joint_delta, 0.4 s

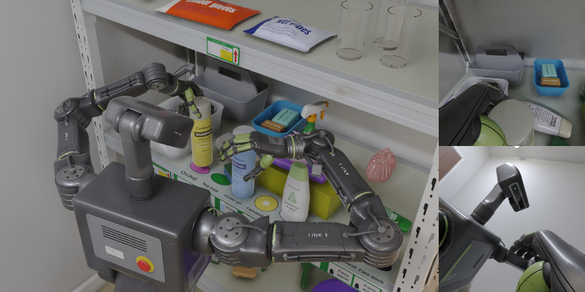R joints 109 75 -92 120 6 74 103, 231 -146 308, -37 67 -64, -32 56 77, 80, tips 15 -1 124, 21 94 126, 4 94 126, -12 94 122, -27 93 108. L joints 95 43 -66 107 68 -83 87, 539 112 249, 14 -47 -87, -96 -28 0, 60, tips 15 -12 125, 21 -86 125, 4 -88 125, -13 -84 121, -28 -83 109. Torso joints 450. Base. Camera -665 -522 1065, 74 35 -58, 42 -91 -1

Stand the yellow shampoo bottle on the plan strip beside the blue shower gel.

R499501499502499500498499t500500500i500500500m500500500l500502500 L511484530537569506451485t504460489i499522497m500515497r501503500l500499500 T501
